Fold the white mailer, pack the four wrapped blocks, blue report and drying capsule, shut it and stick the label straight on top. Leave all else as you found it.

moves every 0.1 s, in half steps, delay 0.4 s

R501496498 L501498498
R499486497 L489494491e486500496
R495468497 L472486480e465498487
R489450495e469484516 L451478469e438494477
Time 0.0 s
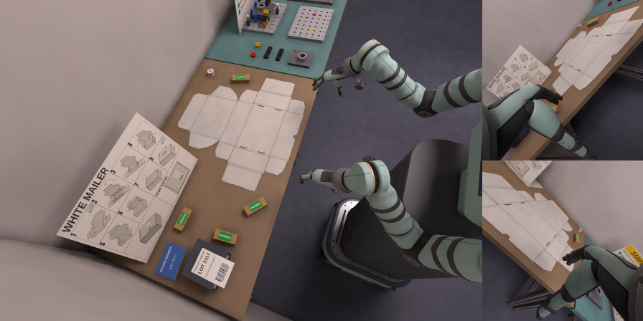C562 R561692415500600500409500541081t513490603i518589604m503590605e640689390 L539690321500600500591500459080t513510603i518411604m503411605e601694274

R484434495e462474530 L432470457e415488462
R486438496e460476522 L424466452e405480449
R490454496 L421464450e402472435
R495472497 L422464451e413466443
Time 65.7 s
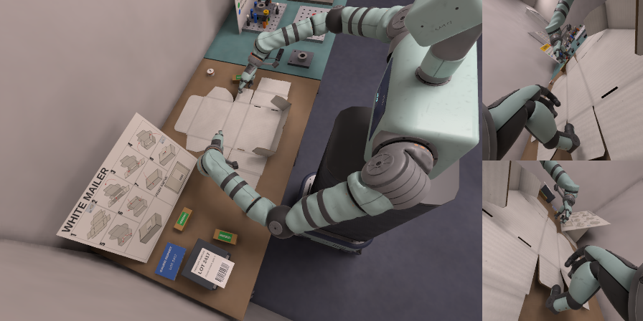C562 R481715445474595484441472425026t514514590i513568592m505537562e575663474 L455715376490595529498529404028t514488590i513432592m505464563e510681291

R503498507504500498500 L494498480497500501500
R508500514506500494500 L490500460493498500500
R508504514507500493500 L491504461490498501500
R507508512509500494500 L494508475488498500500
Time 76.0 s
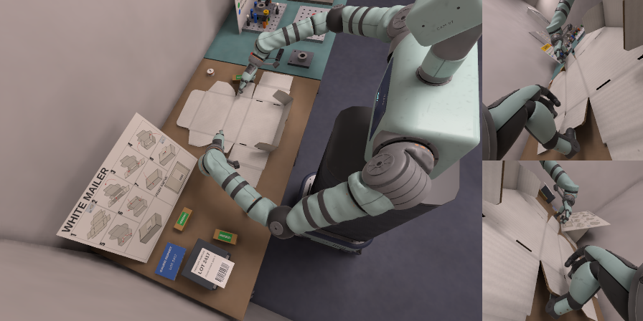C562 R481716444474595484441471425030t513510591i513568592m505537562e575663475 L456715376491595529498529404030t513490591i513432592m505464563e510681291

R483470494490494508500t500501500 L509468523513496501500
R491470480487498509500 L511468524514498500500
R492472471490504508500 L512472526514494500500t501499500
R490476467494512506500 L511476531510488499500
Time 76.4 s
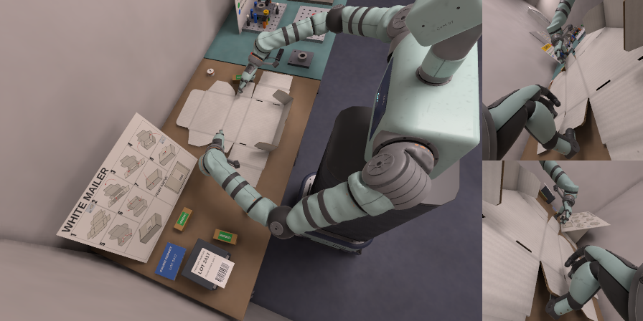C562 R479713445472594481444468423031t512509591i513568592m505537562e573663473 L457713378489594532500532405030t512491591i513432592m505464563e511681291

R488484466495520504500 L508486531506480499500
R487494468496524502500t501501499 L507496533503476499500t501499499
R487500468497526501500e495486504 L509502534503476499500
R485504467499526502500e488476504 L509504534504474500500
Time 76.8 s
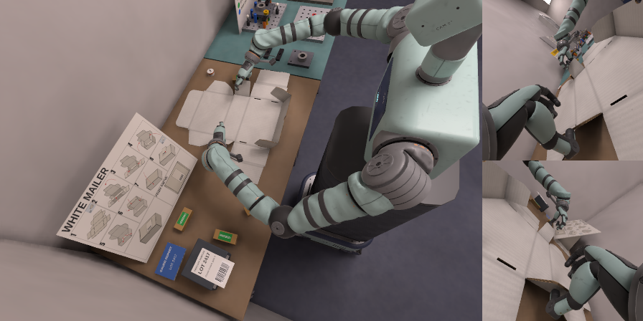C562 R476708440468591475445460427030t512510591i513568592m505537562e573664473 L458708384488591540503540409030t512490591i513432592m505464563e512683292

R487506468499526502500e479468503 L507504533504474500500
R489506462496522502500e463442502 L507508530502474501500
R491504461493518503500t500499500e439406495 L507508526502478501500
R493508477497520501500e435406483 L508508521503480499500t500501500
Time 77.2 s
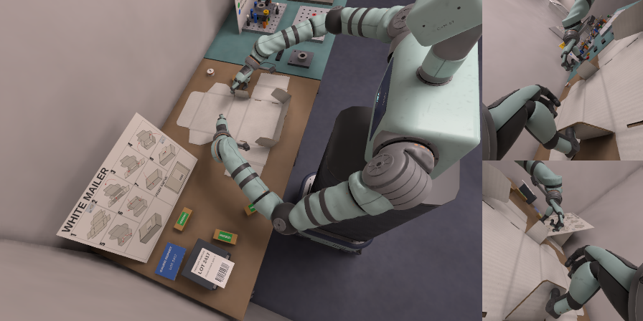C562 R472708433462590480431458441029t513511590i513568592m505537562e572661474 L460708392481590539522543412029t513489590i513432592m505464563e515686296

R494514491503520499500e450440475 L507512519503482499500
R494518487503516499500 L507516519502486501500
R495516482500510500500t500499500 L507518519500490500500t500501500
R496518483 L506520516e505504518
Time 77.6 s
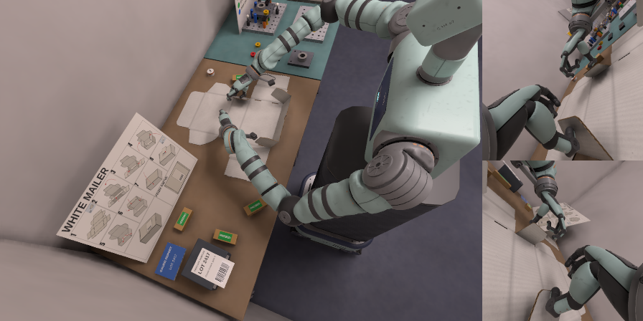C562 R469710426458589483424455454029t513511590i513568592m505537562e561643473 L460710399475589537537544418028t513489590i513432592m505464563e521692304

R497518486 L506516513e497500508
R499516487 L505514508e498500506
R499508490 L504510505e501498506
hold
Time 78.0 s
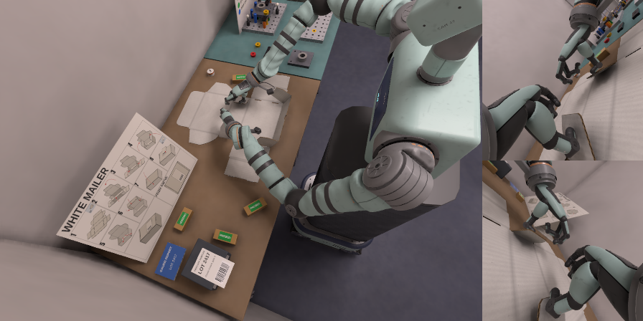C562 R468714423457589487420455460030t513510591i513568592m505537562e555641468 L461714403472589536543545422029t513490591i513432592m505464563e525694309

R506486506 L499486490
R510466521 L495466478
R513462525500494500500 L493462470499506502500
R512470522500484500500 L495472471499514502500
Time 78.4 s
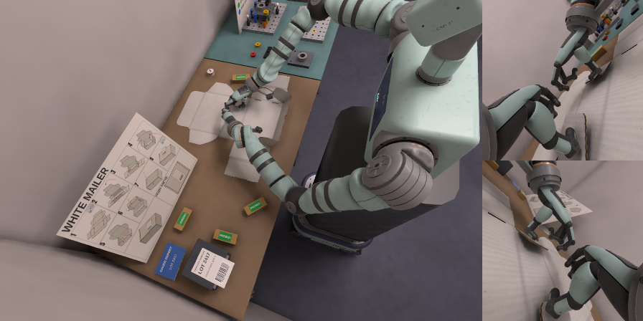C562 R467717422457589487420456460030t513510591i513568592m505537562e554643467 L462717404472589536543545422030t513490591i513432592m505464563e525694310

R512480519503480499500 L496480473499520502500
R512482522503478499500 L497480475497522501500
R516482531503476499500 L495482466497526501500
R523482550503474499500 L492482452497530501500
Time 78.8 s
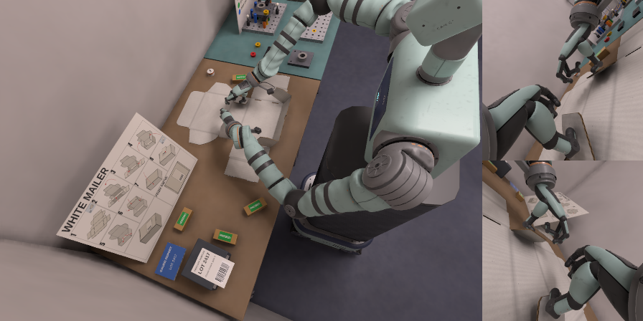C562 R469711426458589485422456455030t513510591i513568592m505537562e560642472 L460711399473589536539544419030t513490591i513432592m505464563e521692304

R529480559503468499500 L487480435498532499500
R535476567503464499500e518516505 L484474421497534501500e475462453
R546478569506466499500e514494511 L494478413493536500500e487472454
R561486565509466496500e518484516 L511490408490534501500
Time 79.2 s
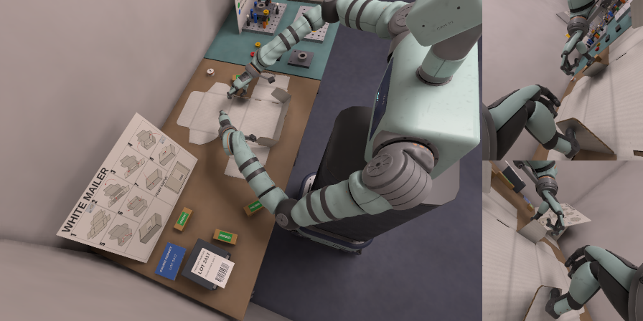C562 R472708432461590481430458443030t513510591i513568592m505537562e572658475 L460708393478590538524543413030t513490591i513432592m505464563e513684294

R577500554513468491500 L529500407486532500500
R588508544516472489500 L544508409480530502500
R592512537518474490500 L550514413479528503500
R592514535519474488500 L554516416479526503500
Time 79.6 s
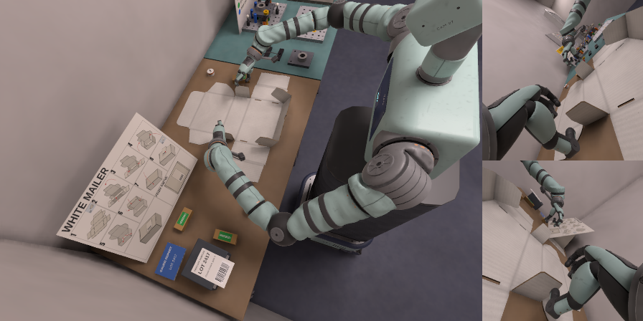C562 R481704448468591476446461425030t513510591i513568592m505537562e578658478 L458704376488591539501539408030t513490591i513432592m505464563e510678281

R582528531517476487500 L548528421479524499500
R567546526511480486500 L536544435483520496500
R540548519505488489500 L522550457489512495500
R516542508503496492500 L509544482493506493500
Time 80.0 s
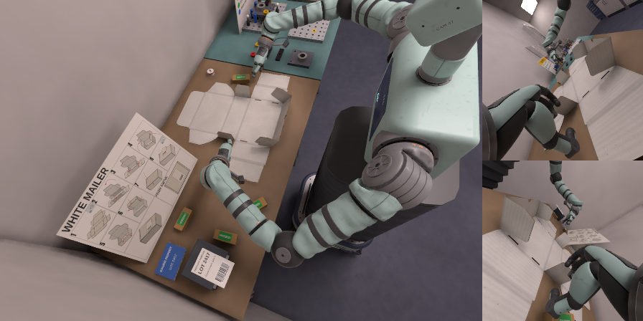C562 R500707458478596482462475411030t513510591i513568592m505537562e588654484 L468707356492596528480526405030t513490591i513432592m505464563e514673267

R505526503500498496500 L503528495
R503508499
hold
hold
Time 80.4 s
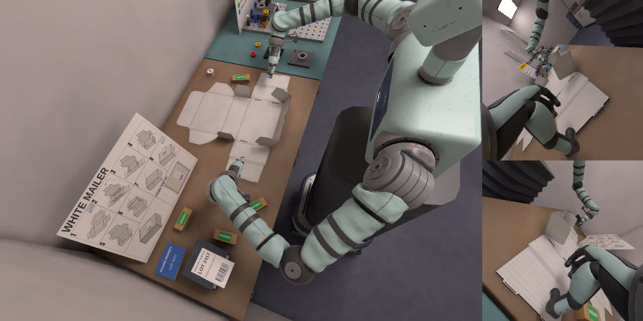C562 R513717464488598487471484406030t513510591i513568592m505537562e590656483 L475718344498598518469517406030t513490591i513432592m505464563e517674264

R502500501 L502500501
R506512513501502498500e492500497 L505510515
R511522524499502497500 L508522529499500497500
R508520517 L508522521
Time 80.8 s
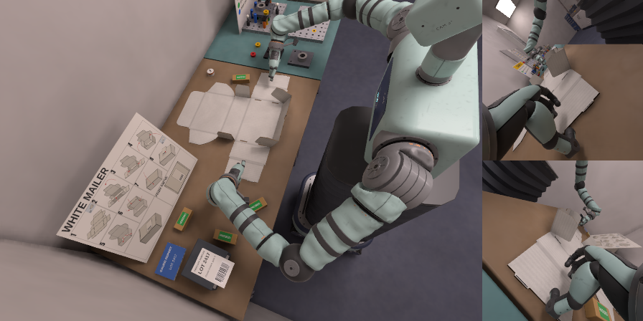C562 R513719464489599487472484405030t513510591i513568592m505537562e590657483 L475719344499598517469516406030t513490591i513432592m505464563e517674264

R504518505 L505516508
R502510497 L503510502
R501502491 L505504503
R498502489 L505504508
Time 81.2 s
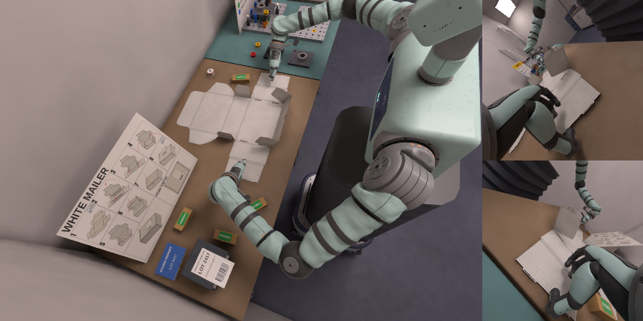C562 R514723468490599486471484406030t513510591i513568592m505537562e589658482 L476723348500599517469516406030t513490591i513432592m505464563e517677268

R498502489 L502504511t501500500
R498502489 L504504509
R496502491 L505504508
R498502489 L505504508
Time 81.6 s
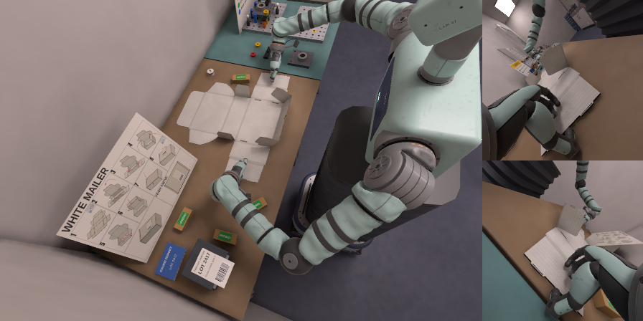C562 R514724467490599487471485406030t513510591i513568592m505537562e588659482 L476724349500599517469516406029t512490591i513432592m505464563e516677269

Rt500501500 L505504508
R498502492t500503500 L505504508
R498500492 L505502508t501498500
R500498493 L504500505t501497500
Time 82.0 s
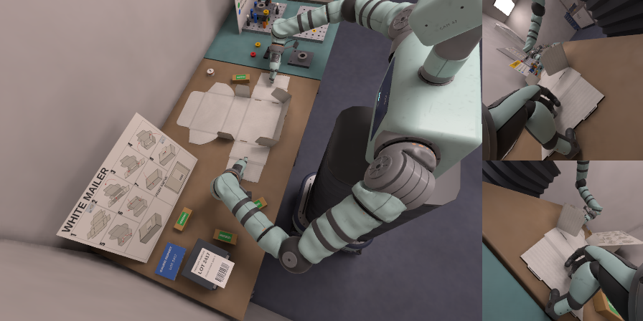C562 R513724466490599488471485406031t513509591i513568592m505537562e588659482 L476724350499599516469515406031t512491591i513432592m505464563e516678270

R500496493t500505499 L504496505
R500494493 L504494505t501495499
R500490493t499506498 L504492505t500495499
R499488490 L506488506t500494498
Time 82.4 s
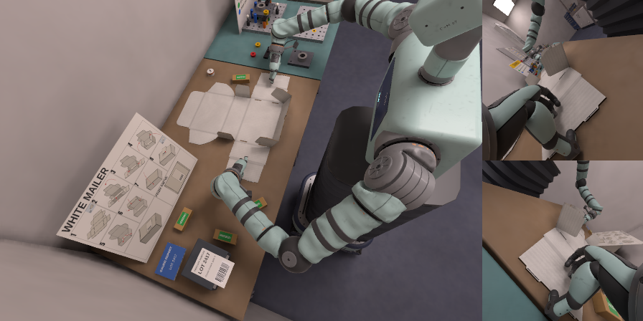C562 R513724465490599488471485406033t513507591i513568592m505537562e588659482 L476724350499599516469515406032t513492591i513432592m505464563e516677270

R499486490497500501500 L507486504503500499500t499494498
R499486490496498502500t498506497 L506486506t499493497
R499486487496498502500t498507497 L506486506506502499500
R499484487496500502500 L505484508
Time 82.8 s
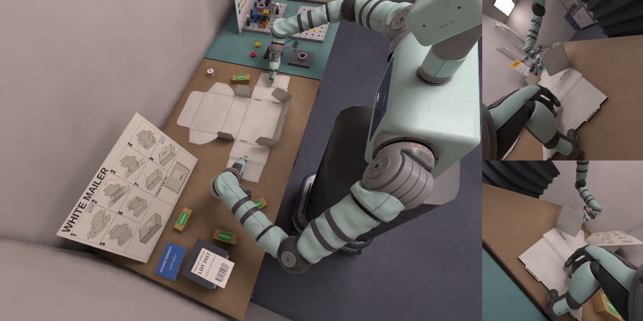C562 R513723466490599487470485406032t514508592i513568592m505537562e589658482 L476723351500599516469516406032t514492592i513432592m505464563e516677269

R499484487496500502500 L505484510506500499500t498493497
R497484486495500504500t499508496 L505484510
R495484485495498504500 L507486512507500500500t498493497
R496484483493498503500 L506484513507500500500t498493497
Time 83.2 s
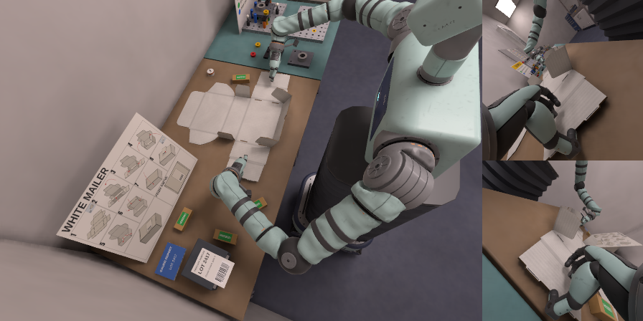C562 R513720465489598486471483406032t513508592i513568592m505537562e589657483 L477720351500598519469518407031t514491592i513432592m505464563e516676268

R495486482492498505500t499507496e502514497 L506484513507500500500
R496492483e502516497 Lt499494497
L505500510
Rt499505497 Lt499496498
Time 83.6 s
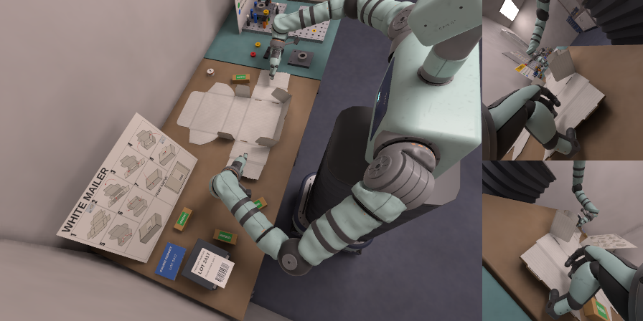C562 R513716465487598483471480406030t513510591i513568592m505537562e590656483 L477717351499598522469521407029t513490591i513432592m505464563e516676268

R495504485
R495502485 L505502510503502499500t499497498
R494494480493500503500t499504498 L508492514506502499500
R493484474491498506500t499503498 L509482520510502499500t499498499
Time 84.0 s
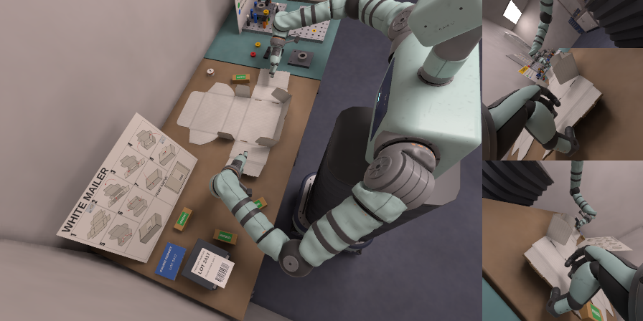C562 R513715464486597482472479406028t513512590i513568592m505537562e591657483 L477715352499597523469522407027t513488590i513432592m505464563e516676267

R492482469 L510480525
R491484466496498502500 L511482528506500502500t499499499
R491488466t500502499 L511486528t500499499
R491494473t501500499 L509492523t500500499
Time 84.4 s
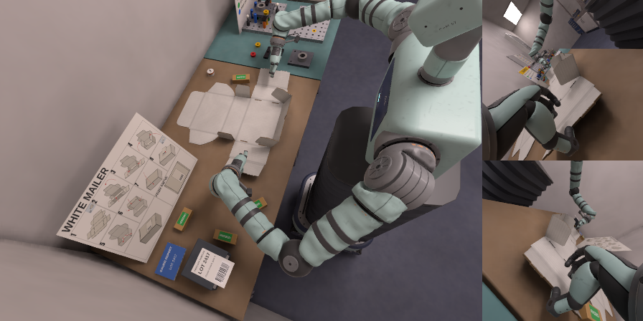C562 R513712463484597480472476407028t512512590i513568592m505537562e592657484 L478713353499597526468524408027t512488590i513432592m505464563e516676267

R500508500497500501500t501498500 L499504497
R508520529t501497500 L489518469501500498500t501501500
R512530536497498498500t501496500 L486526458499500497500t501502500
R515536533499500494500e490528486 L490532460498500496500t501502500
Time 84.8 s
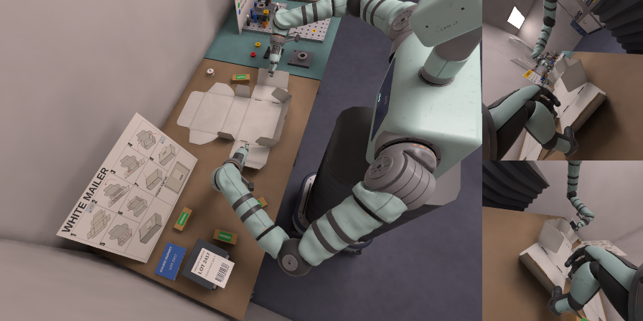C562 R511708458483596480473476407025t512515589i513568592m505537562e592655484 L479708358498596528468526409026t511487590i513432592m505464563e515675268

R511538524502500494500t500497501e488528485 L494538472496500495500
R507538512504500493500 L500540486493500496500t500502501
R502534501 L502534497494500498500
R500524493504500498500 L503522507494500501500t500501500
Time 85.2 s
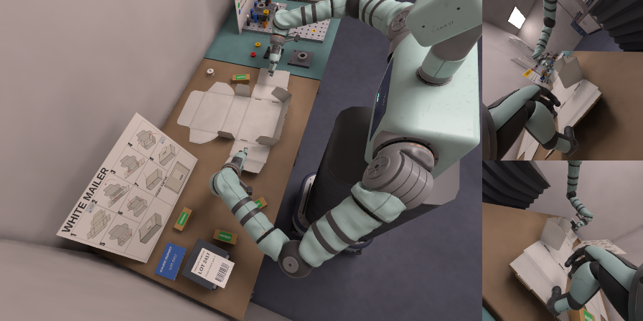C562 R513715465485596478473475407028t513512590i513568592m505537562e592659483 L476715350500596527469526409028t513488590i513432592m505464563e517676266

R496506481 L507506519497500501500
R492486471499500502500 L510488525503500499500
R496466473494500506500t501500500 L510466521509500501500
R497450479490500508500 L509450515512500503500
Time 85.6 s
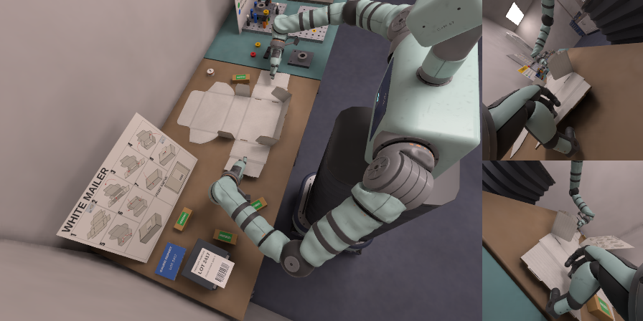C562 R514722466488597480472478407030t512510591i513568592m505537562e590663481 L476722349502597523469522408029t513490591i513432592m505464563e517678268

R496446476492500509500 L509446520510500504500
R492448471497500508500 L509446527507500504500
R487448468 L509448534
R483448460499500502500 L510448540
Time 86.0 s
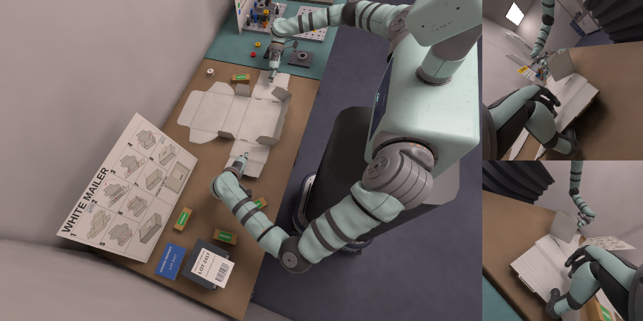C562 R512718462486597478473475407030t513510591i513568592m505537562e591662482 L478718354501596527469526409029t513490591i513432592m505464563e517678268

R478446448 L512446552503500499500
R474444436e474478500 L516444565
R471452430 L519452571
R472466428 L521466575t499501500
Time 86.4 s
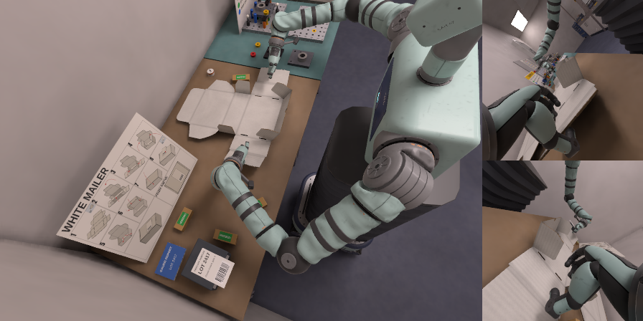C562 R509705454482595476474472408030t513510591i513568592m505537562e592658483 L480705362499595530468529410029t513490591i513432592m505464563e513675270

R477482428 L523480572
R480494435 L521492563
R488506459 L514506537
R498516485 L507514512
